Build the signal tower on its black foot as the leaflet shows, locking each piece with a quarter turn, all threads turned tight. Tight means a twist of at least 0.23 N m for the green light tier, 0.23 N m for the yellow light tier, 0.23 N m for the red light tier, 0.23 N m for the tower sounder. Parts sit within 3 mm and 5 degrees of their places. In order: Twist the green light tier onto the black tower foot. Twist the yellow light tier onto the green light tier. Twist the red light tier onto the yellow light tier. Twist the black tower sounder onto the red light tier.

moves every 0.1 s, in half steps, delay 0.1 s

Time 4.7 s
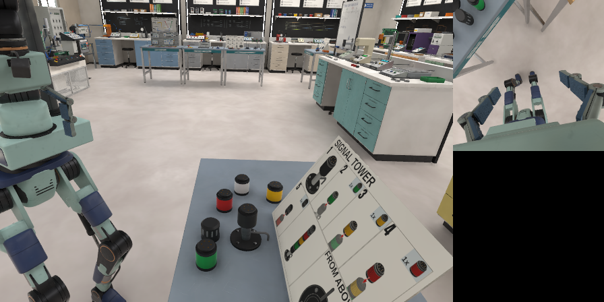C525 R404561379500600500451500413138e355457442

hold
B504500500
B515501501
B530502502
B543502502
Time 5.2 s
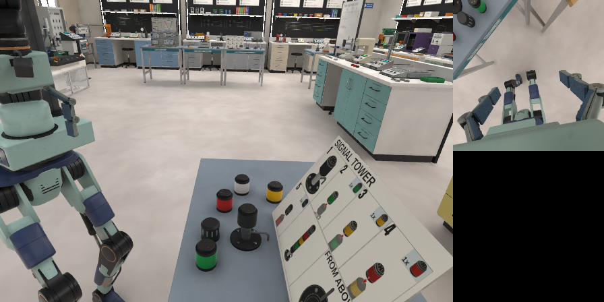C525 R408561378500600500451500413138e357457441

B552503503
B556503503
B558503503
B555503503
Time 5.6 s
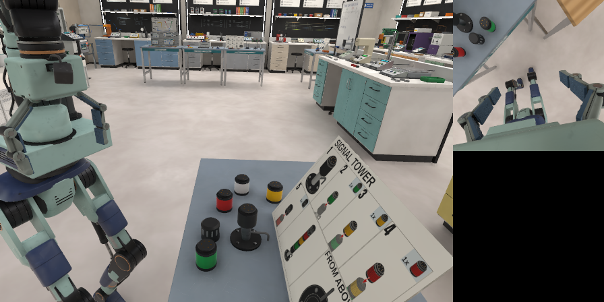C525 R430561368500600500452500413138e376457432

B546503503
B535502502
B521501501
hold
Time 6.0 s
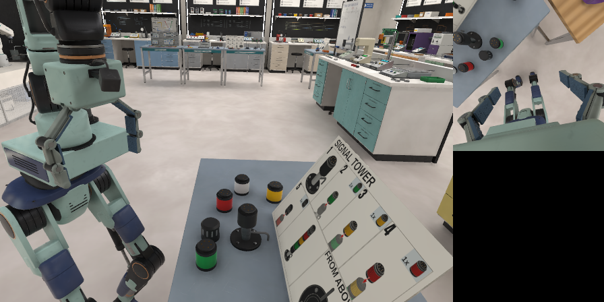C525 R448561360499600501452500412138e396457423

hold
hold
hold
hold
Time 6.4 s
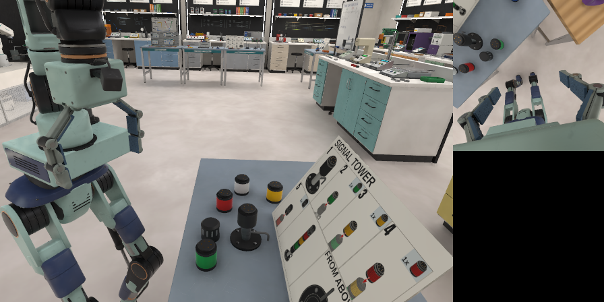C525 R448561360500600500452500412138e397457422

hold
R509510504500492500460
R522520507500484500460
R535532508500476500460
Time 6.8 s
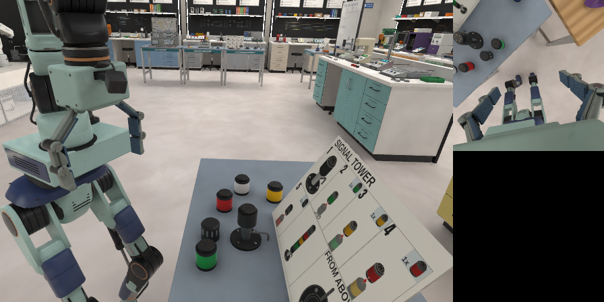C525 R449563360500600500456500410135e397457422

R545540512500468500460
R548544514500466500460
R548546514498466499471
R548544514498466499500
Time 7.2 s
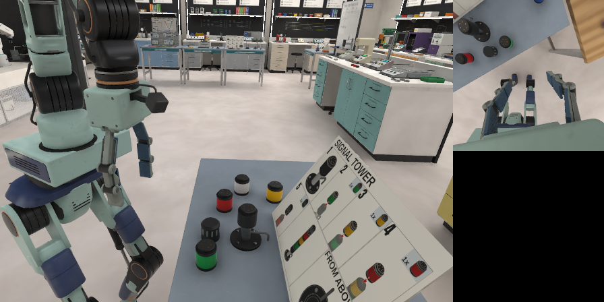C525 R459572363499600500478500402083e403459416

R548544514501466498500
R548544514501464498500
R547546511498464499500
R545544512498466499500
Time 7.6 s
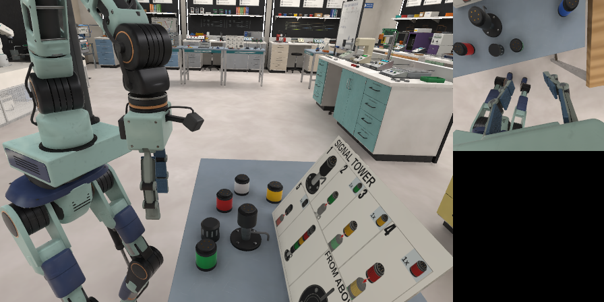C525 R469582366499600500505500400076e411462410

R543544514501466498500
R546546513501468498500
R546548513498466499500
R546548513498464499500
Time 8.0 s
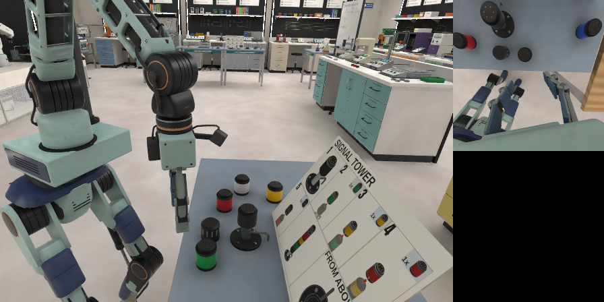C525 R479592368499600501531501405076e419467403

R543548514501466498500
R540546512501468498500
R534542510498472499500
R525534509498476499500
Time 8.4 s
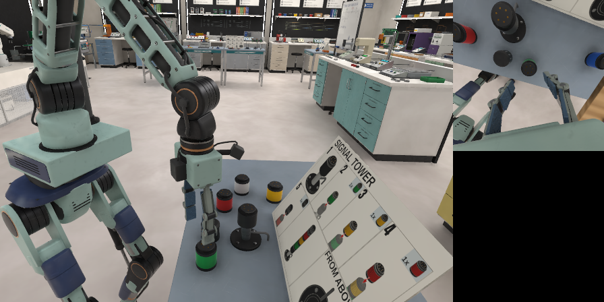C525 R489602371499600501554501416076e428473398

R516528505498482499500
R509518501499490497500
R504508500501496498500
R500502500500498500500
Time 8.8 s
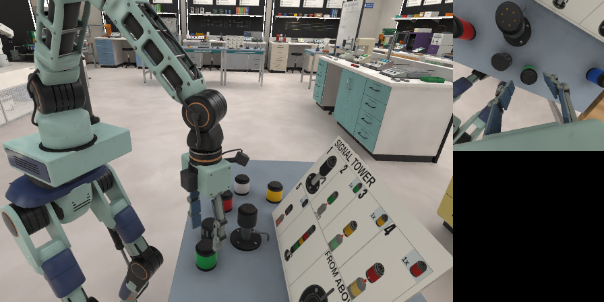C525 R492607372500600500563500423076e432477395

hold
hold
hold
hold
R498524499
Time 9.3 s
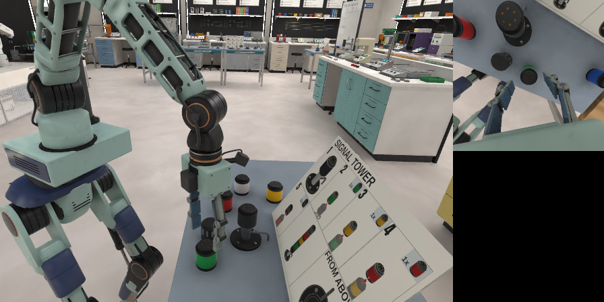C525 R492608372500600500564500423076e433477395

R498548496
R499564497
R499562497500502500490
R500550500
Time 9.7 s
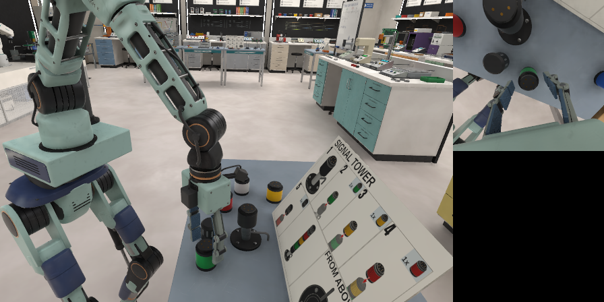C525 R492618372500600500564500423076e436482392

R500536500
R500518500
hold
hold
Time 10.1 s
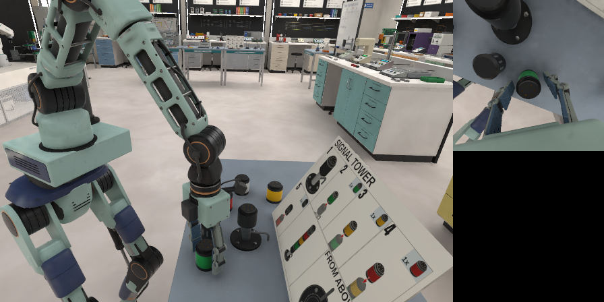C525 R492625371500600500563500422073e440486390

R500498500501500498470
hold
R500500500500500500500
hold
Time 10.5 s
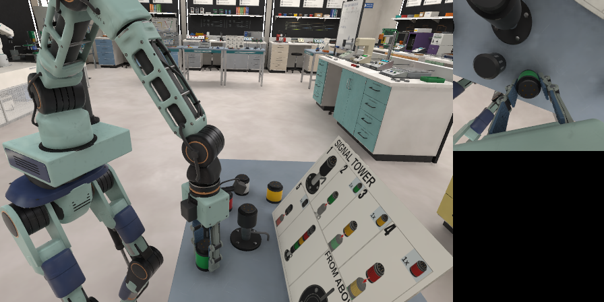C525 R492625371500600500563500422049e440486390

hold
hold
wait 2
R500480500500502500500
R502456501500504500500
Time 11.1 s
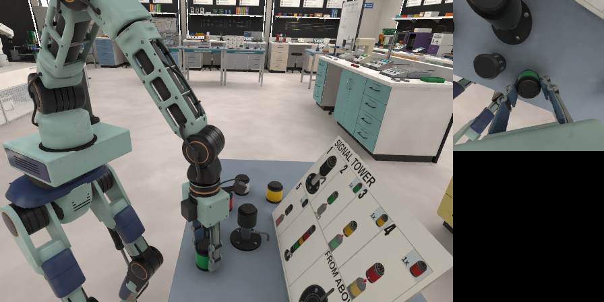C525 R492625372500600500563500422048e440486390

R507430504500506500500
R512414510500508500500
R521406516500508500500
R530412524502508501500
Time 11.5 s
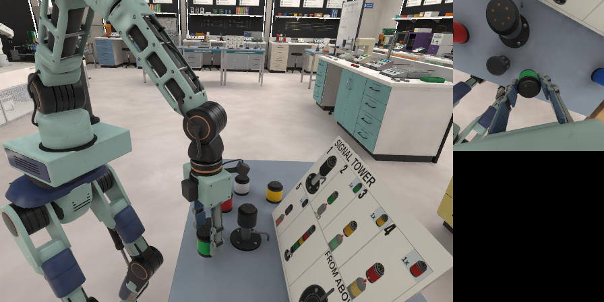C525 R493610373501600500559499420050e434479395

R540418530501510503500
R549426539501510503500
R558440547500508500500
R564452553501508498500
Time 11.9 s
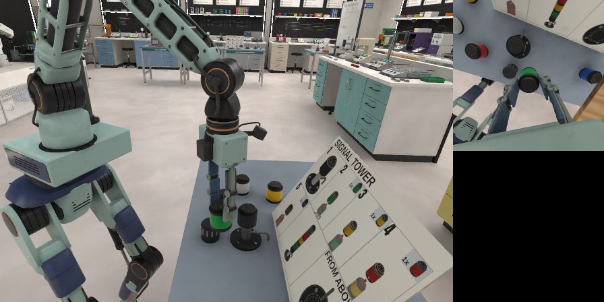C525 R501592379500600500554500416048e432474402

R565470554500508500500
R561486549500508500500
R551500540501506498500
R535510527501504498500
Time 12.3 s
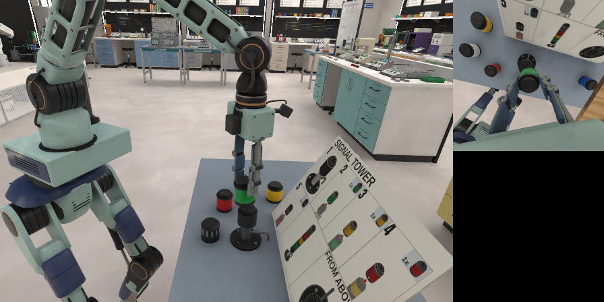C525 R515584391499600500548500412048e439476407

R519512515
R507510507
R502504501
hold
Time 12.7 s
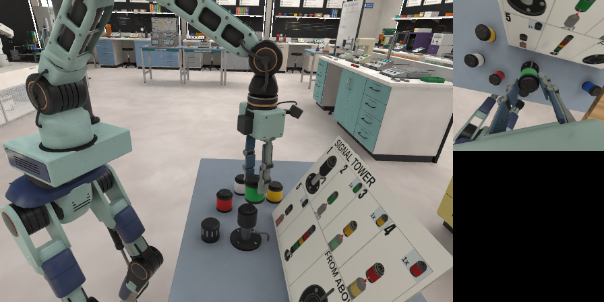C525 R520587395500600500547500412048e442478408

hold
R500500500
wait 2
R493506496498502503500
R487510491495502508500
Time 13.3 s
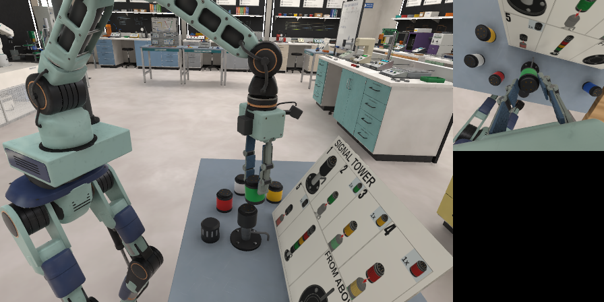C525 R520587395500600500547500411048e443479408

R485514490495500511500
R487514491496498509500
R493512493
R497508498499500502500
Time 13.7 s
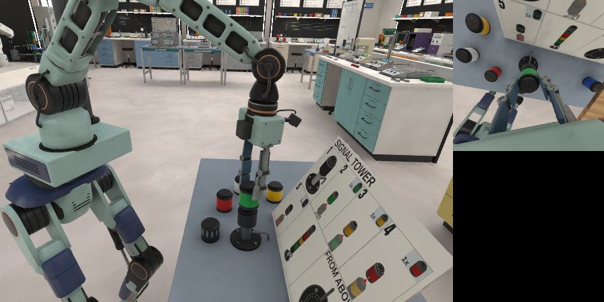C525 R517590393493600497547500411048e445480408

R498510499
R500512500
R500514500
R500512500
